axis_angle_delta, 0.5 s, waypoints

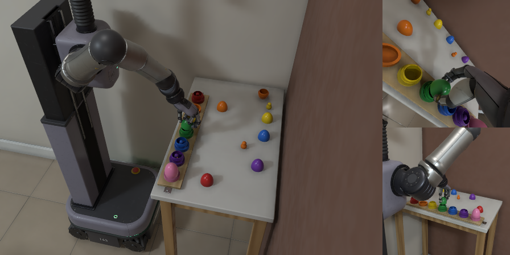R 418 -76 895, -12 1 -99, 99 -9 -12, 34, tips 12 16 104, 20 63 105, 5 63 106, -8 36 47. Base. Camera 646 -999 1796, -16 70 -70, 97 23 0

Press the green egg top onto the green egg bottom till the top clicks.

position: 0.0 0.0 -0.7; gripper: 1.9; thumb: 0.2 2.7 -0.8; index: -0.1 -1.4 -0.3; middle: 0.0 -1.3 -0.5; ring: 0.0 0.0 0.0
base: 0.0 0.0 0.0
